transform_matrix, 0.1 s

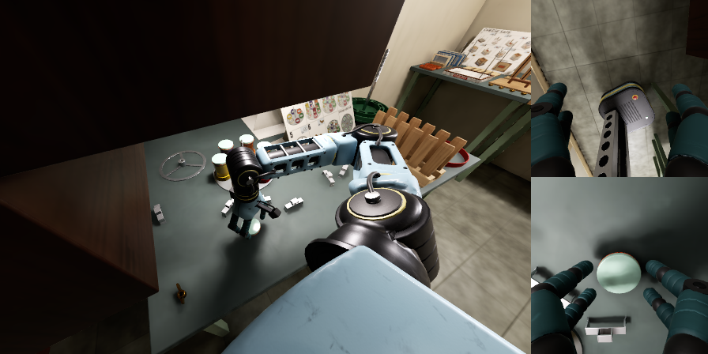R 327 -231 35, -1 0 -100, -21 98 0, 57, tips 19 -36 131, 19 37 131, -19 37 131, -19 -37 131. L 203 498 132, 0 0 -100, 87 -50 0, 112, tips 19 66 131, 19 -66 131, -19 -66 131, -19 66 131. Base. Head -47 46. Camera 106 -58 516, 47 -51 -72, -73 -68 0
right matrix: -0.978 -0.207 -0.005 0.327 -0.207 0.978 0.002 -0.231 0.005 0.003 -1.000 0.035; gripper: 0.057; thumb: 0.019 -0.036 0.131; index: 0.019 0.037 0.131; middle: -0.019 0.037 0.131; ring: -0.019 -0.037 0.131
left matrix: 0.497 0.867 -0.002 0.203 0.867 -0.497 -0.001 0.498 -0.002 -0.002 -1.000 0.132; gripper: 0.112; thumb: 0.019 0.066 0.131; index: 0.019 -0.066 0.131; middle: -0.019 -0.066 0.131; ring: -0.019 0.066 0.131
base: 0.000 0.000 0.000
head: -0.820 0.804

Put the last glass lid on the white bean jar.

right matrix: -0.978 -0.207 -0.002 0.327 -0.207 0.978 0.003 -0.231 0.002 0.003 -1.000 0.016; gripper: 0.047; thumb: 0.019 -0.030 0.131; index: 0.019 0.030 0.131; middle: -0.019 0.031 0.131; ring: -0.019 -0.030 0.131
left matrix: 0.498 0.867 -0.002 0.203 0.867 -0.498 0.000 0.498 -0.001 -0.001 -1.000 0.132
head: -0.818 0.803
